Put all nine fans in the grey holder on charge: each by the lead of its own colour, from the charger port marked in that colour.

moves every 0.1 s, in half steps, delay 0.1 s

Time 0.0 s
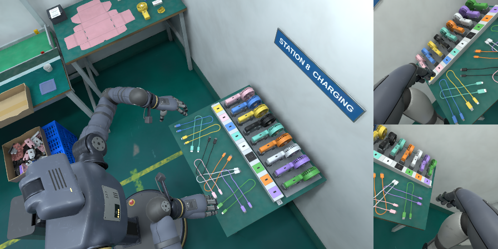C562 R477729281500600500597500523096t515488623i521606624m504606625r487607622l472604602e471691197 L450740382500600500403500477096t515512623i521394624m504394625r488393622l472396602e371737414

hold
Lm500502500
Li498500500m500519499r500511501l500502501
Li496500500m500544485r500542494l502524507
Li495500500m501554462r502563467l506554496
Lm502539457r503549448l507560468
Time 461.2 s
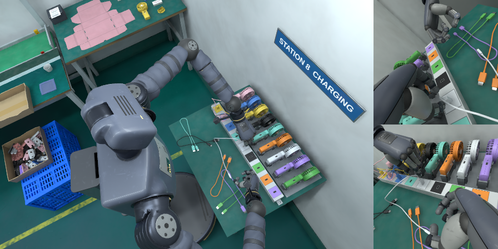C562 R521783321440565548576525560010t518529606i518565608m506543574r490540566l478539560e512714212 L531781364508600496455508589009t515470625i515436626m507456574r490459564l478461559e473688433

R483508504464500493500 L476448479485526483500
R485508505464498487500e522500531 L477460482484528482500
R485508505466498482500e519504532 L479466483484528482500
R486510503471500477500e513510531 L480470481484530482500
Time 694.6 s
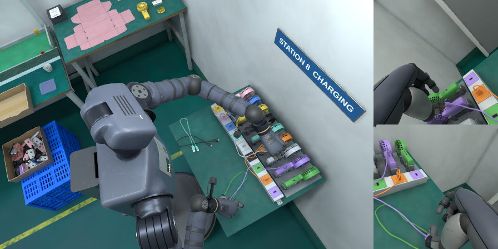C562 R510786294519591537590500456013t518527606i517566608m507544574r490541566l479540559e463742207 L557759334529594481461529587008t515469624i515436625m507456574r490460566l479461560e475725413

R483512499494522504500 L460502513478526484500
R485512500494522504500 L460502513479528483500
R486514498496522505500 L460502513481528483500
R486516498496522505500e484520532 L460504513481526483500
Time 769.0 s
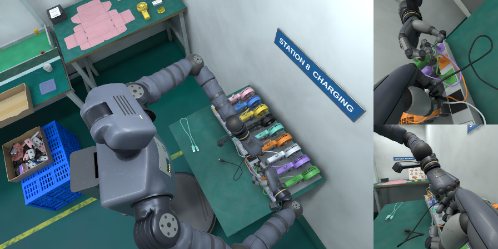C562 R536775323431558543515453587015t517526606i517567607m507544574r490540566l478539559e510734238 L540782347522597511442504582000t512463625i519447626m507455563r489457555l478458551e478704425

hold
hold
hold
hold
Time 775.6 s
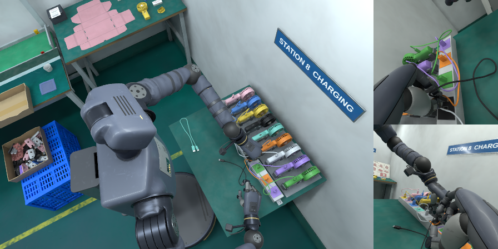C562 R522774306477565573535436568015t517526606i517567607m507544574r490540566l478539559e475734201 L540788344516599504425509565000t512463625i519447626m507455563r489457555l478458551e473716422

L497498518
L497498518
L499498513
L500500504
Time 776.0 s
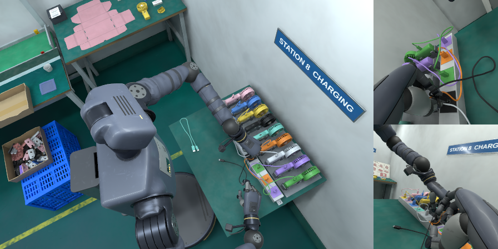C562 R522774306477565572535436568015t517526606i517567607m507544574r490540566l478539559e475734201 L540788348516599504425509565000t512463625i519447626m507455563r489457555l478458551e472715424

hold
hold
L498500499498496499500
L498502499496492498500t506482494
L500506500
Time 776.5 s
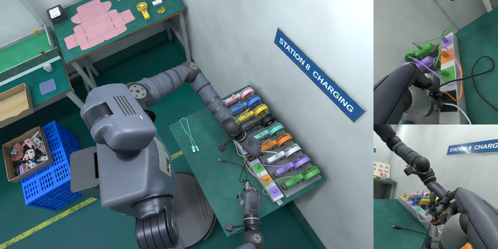C562 R522774306477565573535436568015t517526606i517567607m507544574r490540566l478539559e475734201 L540788348516599504424510564000t512463625i519447626m507455563r489457555l478458551e471715424

L504508502
L502510501
L498512499
L497508501500498500500
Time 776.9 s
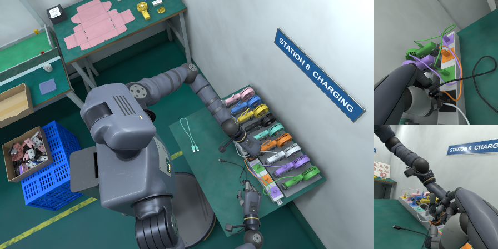C562 R522774306477565573535436568015t517526606i517567607m507544574r490540566l478539559e475734201 L540789348517599503423511562000t512463625i519447626m507455563r489457555l478458551e470717424

hold
L499506502
hold
Lt505478492i502520491r500500501
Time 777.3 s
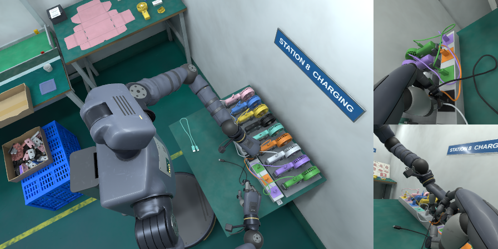C562 R522774306477565573535436568015t517526606i517567607m507544574r490540566l478539559e475734201 L540790348517599503422511562000t512463625i519447626m507455563r489457555l478458551e470717424

L499506502500496500500t507468486i504530484m500500501l501500501
L501506503500490500500t508462481i506536479
L499508502500488500500i508536479
L498512504500490500500m500500499
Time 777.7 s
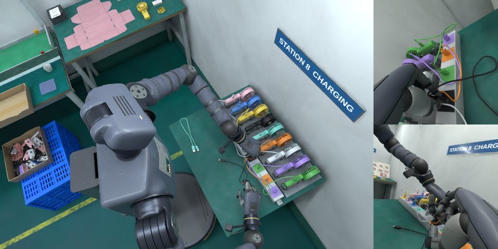C562 R522774306477565573535436568015t517526606i517567607m507544574r490540566l478539559e475734201 L540790348517599503420511559000t510462624i517448626m507455564r490458556l478458551e469719423

L498514504r500499499l500500499
L498516506501498503500
L497520507501498503500
L497522507
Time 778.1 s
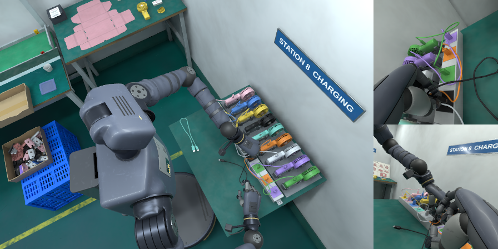C562 R521773306477565573535436568015t517526606i517567607m507544574r490540566l478539559e475734201 L540790348517599504418512555000t508461624i517448626m507455563r490457556l478458551e468721423

L497520507
L496520509
L497522507
hold
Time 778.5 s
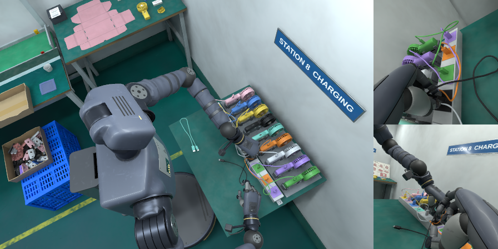C562 R521773306477565573535436568015t517526606i517567607m507544574r490540566l478539559e475734201 L539791348517598503417512555000t508461624i517447626m507455563r490457556l478458551e467722422

hold
hold
R499500493494502500500t500501500i500499500 L501508507t511468485i507532482m500500501r500500501l500500501e506494500
R492498484487504499500t500504499i500497499m500500499r500500499l500501499 L502500505t509484493i503516492m500501505r500501502l501502502e508490501
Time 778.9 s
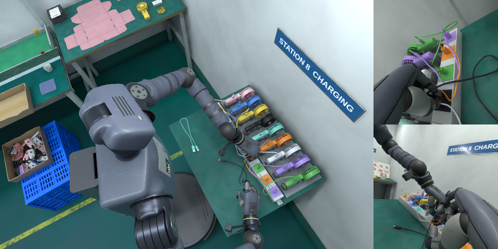C562 R521773306477565573535436568015t517526606i517567607m507544574r490540566l478539559e475734201 L539792348517598504417512555000t508461624i517448626m507455563r490457556l478458551e467722422

R490496478484506498500t500501500i500499500m500500501r500501500l500500501 L502500505t507503499i499496498m500501506r500501505l501502505
R490494478482506497500t500503499i500497499m500500499r500500499l501500500 L502500505t507509501i498489500m500502508r500502505l501502507
R489494480480506496500t500499500i500500501m500500501r500500501l501500501e515448465 L501492503t506510501i497488500m500500506
R491494481479506498500t500502499i500497499m500500499r500500499l500500499 L500484500t504508501i498490500m500500502r500500502
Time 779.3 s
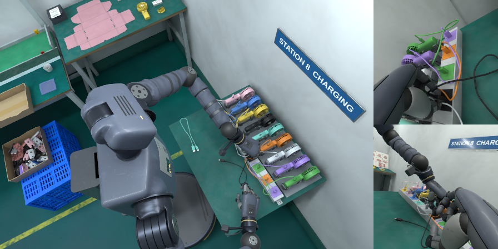C562 R520773302481573565537443574011t517528606i518565607m507544574r490540566l479539559e475726195 L540791348516599504417511555001t512465624i516442625m507457569r490458561l479461556e468721422

R491496481479506498500t500500501i500499500m500500501r499500500l500500501 L500478500t501502500i500497500m500500502r500500502l500500502
R490498483480504496500t500503500i500497499m500500499r500500499l500500499 L498472499t500499500m500500502r500500502
R490496483480504496500t500500501i500501501m500500501r500500501l500500501 L493462501t499499500i500502500r500500502
R492496484479506498500 L484456506r500500502
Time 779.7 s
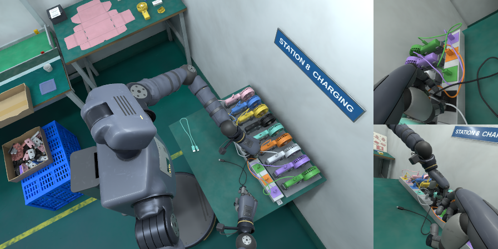C562 R517773297485583554538455580009t517530606i518563607m507544573r490540565l479539559e480715189 L539787348516599504417511555011t516471624i515434625m507457573r490459564l478461559e469718424

R492496484479506498500 L467460517497500501500
R491496485482504497500 L453464524493502501500r500501501
R491496485484504498500 L440472529490502502500
R489496485484504498500 L429480531487504505500e439468548
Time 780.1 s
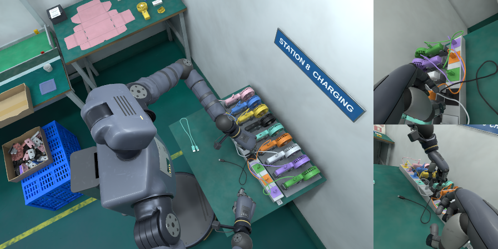C562 R516772293489590541541466585010t517530607i518564608m507544574r490540566l478539560e486703186 L533778351516599502417512555010t515471624i515436625m507457574r490459566l478461560e463714430

R490496483484506498500 L423486535482504506500e428464548
R490496478482506497500 L415490538481504505500
R489496476482506497500 L407494541482506508500
R494498484 L407492541482506508500
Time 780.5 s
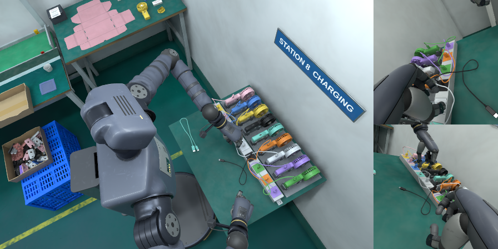C562 R514771288493595530543476587010t517530607i518564608m507544574r490540566l478539560e484700184 L516775358512599490418516555010t515471624i515436625m507457574r490460566l478461560e447707441

L412490539482504506500
R502500501498500499500 L424490536487504505500
R500500500 L441490527490502502500
L469494513495500502500
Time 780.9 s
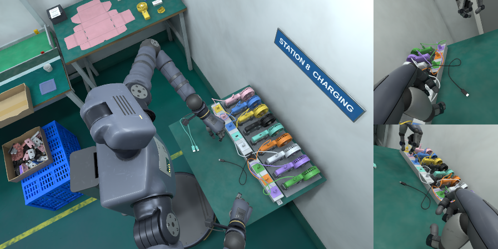C562 R513771286494597525545480587010t517530607i518564608m507544574r490540566l478539560e483699183 L496772367508597477420519556010t515471624i515436625m507457574r490460566l478461560e428696447

L490498502
hold
hold
hold
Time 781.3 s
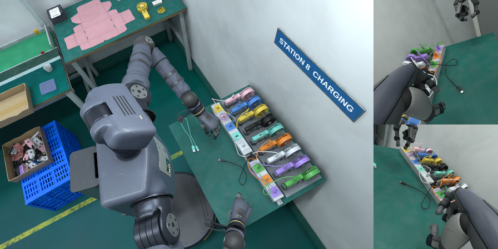C562 R513771286494597525544480587010t517530607i518564608m507544574r490540566l478539560e483699183 L492771368507597475419520556010t515471624i515436625m507457574r490460566l478461560e424693448

hold
B500500506
B500500520
R501500503 L499500502 B500500539
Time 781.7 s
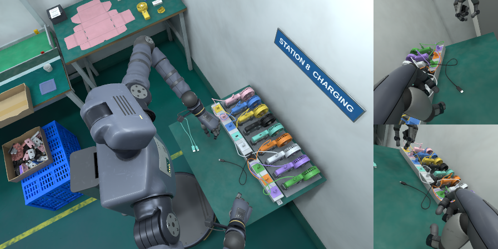C562 R513771287494597525544480587010t517530607i518564608m507544574r490540566l478539560e483699183 L492771368507597475419520555010t515471624i515436625m507457574r490460566l478461560e423693448

B500500552
B500500556
L497500501 B500500550
L498500499 B500500536
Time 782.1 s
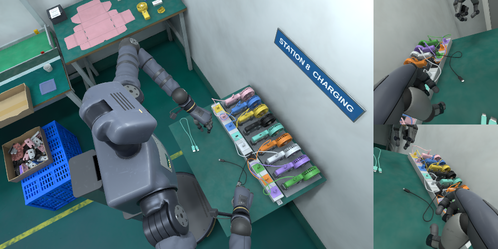C562 R515771300491597524531480593010t517530607i518564608m507544574r490540566l478539560e500699193 L483771378510597476412520543010t515471624i515436625m507457574r490460566l478461560e404692446

B500500517
R502500496 L503500497
hold
hold
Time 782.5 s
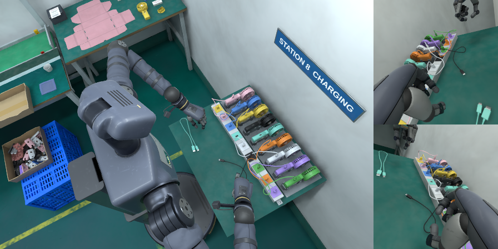C562 R515771306489597523525480595010t517530607i518564608m507544574r490540566l478539560e508699199 L478771382512597477409520537010t515471624i515436625m507457574r490460566l478461560e394692445

hold
hold
Li500499500
Lt499507501i499490502
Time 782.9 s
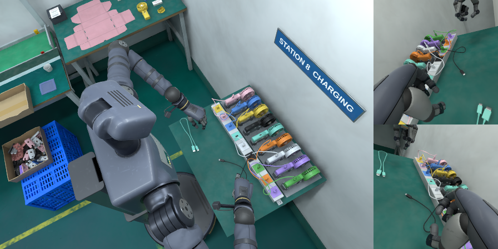C562 R515771306489597523525480595010t517530607i518564608m507544574r490540566l478539560e507699199 L478771382512597477409520537010t515471624i515436625m507457574r490460566l478461560e395693445

Lt500521502i499476502
Lt500533500i500466499
Lt501532497i501471496
Lt500521496
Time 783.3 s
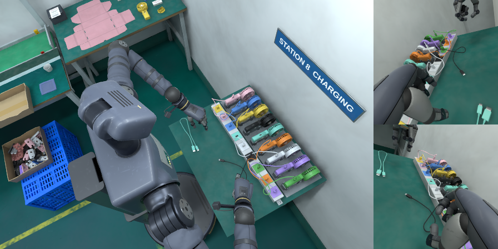C562 R515771306489597523525480595010t517530607i518564608m507544574r490540566l478539560e507699199 L478771382512597477409520537043t515491626i514411627m507457574r490460566l478461560e395693445

Lt500510498
hold
Li500499500
hold
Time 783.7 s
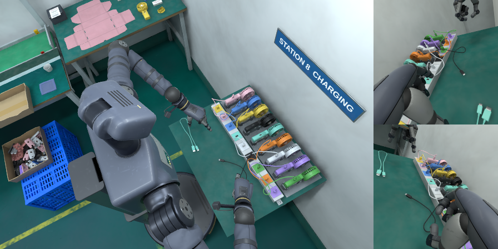C562 R515771306489597523525480595010t517530607i518564608m507544574r490540566l478539560e507699199 L478771382512597477409520537072t515513623i515395623m507457574r490460566l478461560e395693445

hold
Rt501497504i499504506
Rt501489513i497517515
Rt501475517i497531516
Rt500466511i499533507
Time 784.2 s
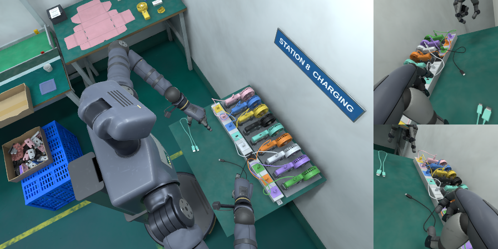C562 R515771306489597523525480595024t518522616i515577621m507544574r490540566l478539560e507699199 L478771382512597477409520537072t515512623i515394624m507457574r490460566l478461560e395693445

Rt498472503
Rt498484499
Rt497494499i500503500
Rt498498499
Rt499499500
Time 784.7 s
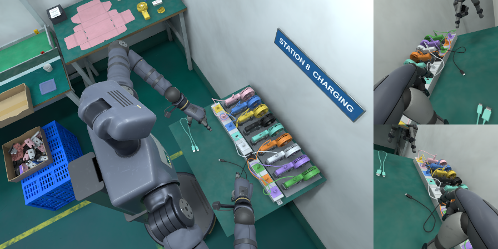C562 R515771306489597523525480595071t516488623i515605624m507544574r490540566l478539560e507699199 L478771382512597477409520537072t515512623i515394624m507457574r490460566l478461560e395693445

Rt500504501i500496501 Lt500495501i500505501
R505492487t500514502i500484502 L500498500t500485502i500516502
R515484469t500516501i500483501 L500496500t500485499i500517497
R520476456t500512500i500487500 L500496500t500488495i500513492
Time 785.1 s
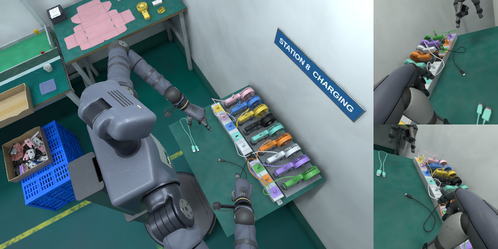C562 R516770305489597523525480595063t515494624i515599625m507544574r490540566l478539560e507697198 L478771382512597477409520537061t515506624i515402625m507457574r490460566l478461560e394693445

R523472449t500509500i500488500 Lt500490489i501512483
R527470446t500513500i500487500 Lt501489485i501511487
R529472447t500513500i500488500 Lt501489487i501510492
R523476455t500510500i500488500 Lt501487493i501510498
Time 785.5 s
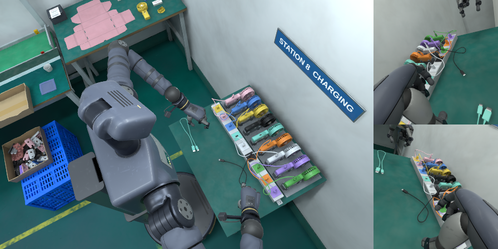C562 R521765294489597523525480595037t515510625i515579625m507544574r490540566l478539560e504683194 L478771382512597477409520537034t516488614i516422610m507457574r490460566l478461560e394692445

R513486475t500509500i500488500 Li501508500
Rt500509500i500495500 Lt501490499
R500500500t500510500i500495500 Lt500497500i500501500
Rt500503499i500495499m500500499r500500499l501500499 Lt500500499i501506498m500500498r500500499l501500499
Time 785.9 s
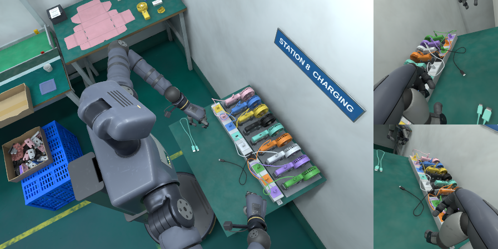C562 R524761288489597523525480595017t515523625i515566625m507544574r490540566l478539560e502677192 L478771382512597477409520537015t517475607i517433608m507457574r490460566l478461560e394692445

Ri500499500m499500500l501500500 Lt500501500i500503500m499500500r500500501l501500500
Rt500502499i500498499 Lt501498500r500500501
Rt501508499i501494499m500500499r500500499l500500499 Lt500499500i500501500
Rt501513497i502489497m500500497r500500497l500500497 Li500499500
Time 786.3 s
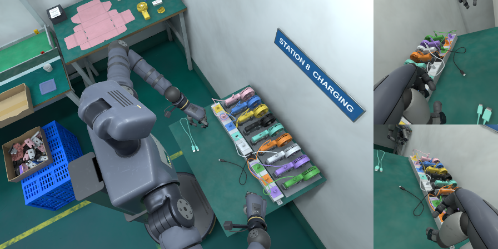C562 R524761288489597523525480595011t515528624i515563625m506544574r490540566l479539560e502677192 L478771382512597477409520537012t517473606i518436608m506457574r490460566l479461560e394692445

Rt500498501i500503501m500499500r500500499l500500499 L502506496502500501500t500497499i500503499r500500499
Rt499496502i499506502m500500502r500500502l500500501 L505516493505500504500t501491497i501509496m500500497r500500497l500500498
Rr500500502 L511526489506500507500t500500501i500499500m500500499r500500499l500500499
L517532485508500508500t500502501m500499501r500500501l500500501
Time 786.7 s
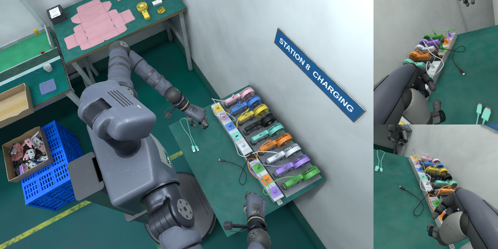C562 R524761288489597523525480595006t515532624i516561625m506543574r490540565l479539558e502677192 L478772381510597479409518538006t517469605i518439606m506457573r490460565l479461559e396694445

R500500500 L523538481510498506500i499495502l500500501
L529544477512494507500
L534546471513488505500
L543544466512484503500
